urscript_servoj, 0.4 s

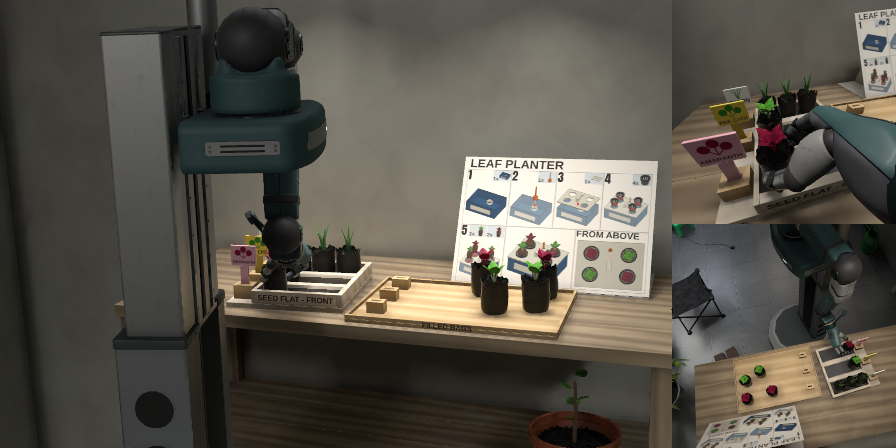R joints -94 87 110 -73 61, -7 464 68, -56 47 -68, 65 76 -1, 44, tips 15 15 124, 21 73 126, 4 73 125. Torso joints 865. Base. Camera 363 -1516 634, -12 97 -22, 99 11 -4
servoj([-1.6364, 1.5123, 1.9236, -1.2825, 1.0637])
rq_move(139)
set_thumb([0.015, 0.015, 0.124])
set_index([0.021, 0.073, 0.126])
set_middle([0.004, 0.073, 0.125])
set_torso([0.865])
set_base([0.000, 0.000, 0.0000])

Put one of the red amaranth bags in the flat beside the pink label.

rq_move(120)
set_thumb([0.014, 0.010, 0.125])
set_index([0.021, 0.078, 0.126])
set_middle([0.004, 0.078, 0.125])
set_base([0.000, 0.000, -0.0001])
